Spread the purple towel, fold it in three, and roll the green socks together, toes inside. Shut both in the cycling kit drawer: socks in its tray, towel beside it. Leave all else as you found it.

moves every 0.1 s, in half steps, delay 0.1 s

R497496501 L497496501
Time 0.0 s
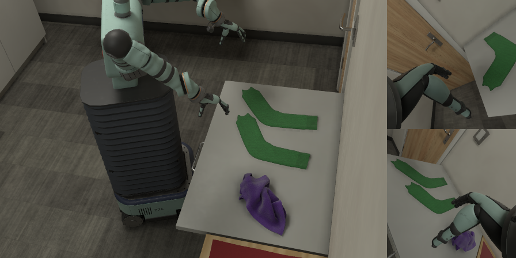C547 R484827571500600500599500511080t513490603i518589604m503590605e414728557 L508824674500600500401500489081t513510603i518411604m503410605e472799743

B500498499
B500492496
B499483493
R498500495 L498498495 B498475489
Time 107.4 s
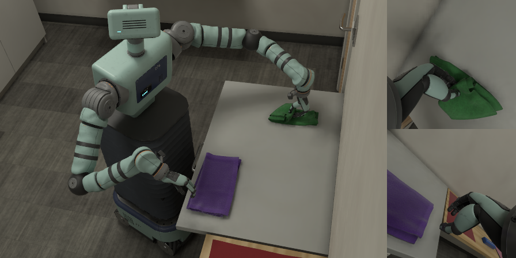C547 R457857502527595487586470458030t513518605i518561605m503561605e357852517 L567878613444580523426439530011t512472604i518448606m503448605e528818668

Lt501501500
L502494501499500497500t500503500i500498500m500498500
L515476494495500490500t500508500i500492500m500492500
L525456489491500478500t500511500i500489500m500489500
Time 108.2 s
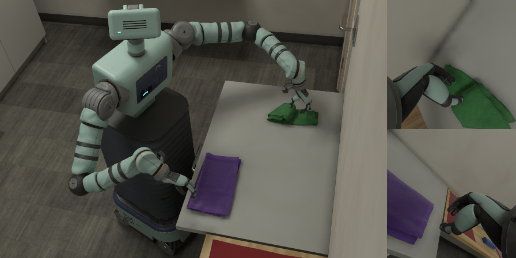C547 R457857502527595487586470458030t513518605i518561605m503561605e357852517 L570869612470594513413467536037t513485604i518436605m503436605e527813681

L447480514472518452500
L440500515471528456500
L435508516472532457500
L435510516472532459500
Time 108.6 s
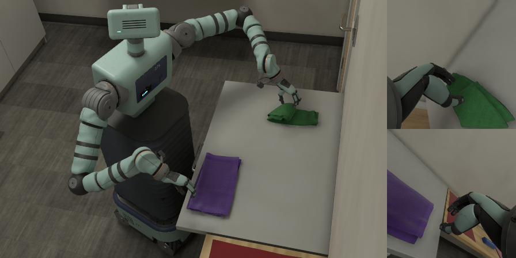C547 R457857502527595487586470458030t513518605i518561605m503561605e357852517 L559865615512599490416515552038t513486604i518436605m503435605e517809705

L442510514476530464500
L456508512482524473500
L477506507490512486500
L492502504497504497500
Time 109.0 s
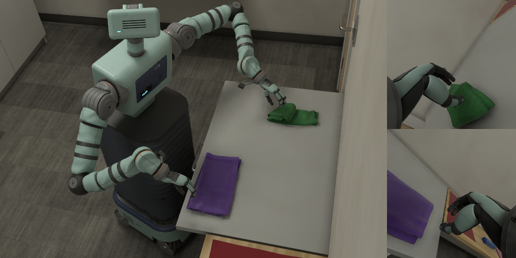C547 R457857502527595487586470458030t513518605i518561605m503561605e357852517 L549866617530591472433542562038t513486604i518436605m503435605e511811713

hold
hold
hold
hold
L501518509501506498500
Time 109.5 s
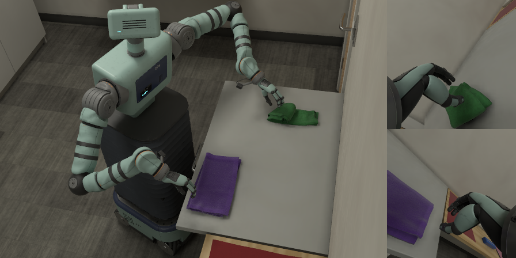C547 R457857502527595487586470458030t513518605i518561605m503561605e357852517 L548867617531590470435543562038t513486604i518436605m503435605e510811714

L504538518501512498500
L507550523498516499500
L507554523500516500500
L504546514500510500500
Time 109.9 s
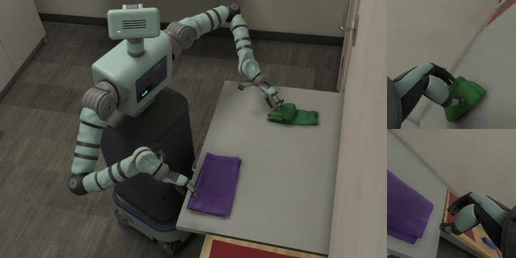C547 R457857502527595487586470458030t513518605i518561605m503561605e357852517 L549874620529590467440544567038t513486604i518436605m503435605e508814716

L503532503t500497500i500502500m500503500
L501516498t500495500i500505500m500505500
Lt500496500m500505500
L500500500500500500500t500497500i500504500m500505500
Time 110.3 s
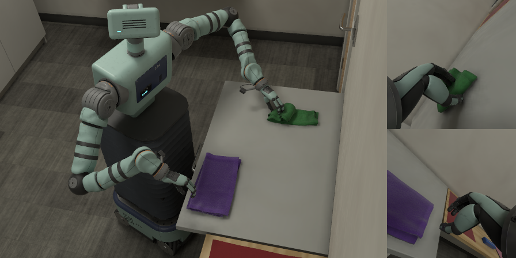C547 R457857502527595487586470458030t513518605i518561605m503561605e357852517 L550882622528590466443544570030t513481604i518439605m503438605e506820716

Lt500498501i500504500m500505500
Lt500498501i500504500m500505500
Lt500497500i500504500m500505500
L498498499t500496500i500504500m500505500
